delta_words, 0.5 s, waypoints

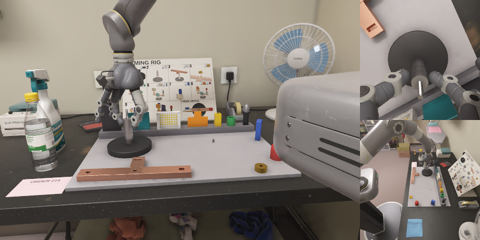R -170 223 712, -4 100 2, -85 -4 52, 30, tips 0 -29 176, 30 96 176, 0 25 178, -30 98 175. Camera 330, -1 30 95, 100 2 0

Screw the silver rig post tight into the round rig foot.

R right 0 ccw 22 open 3t500499500i500527482m500502500r500525483
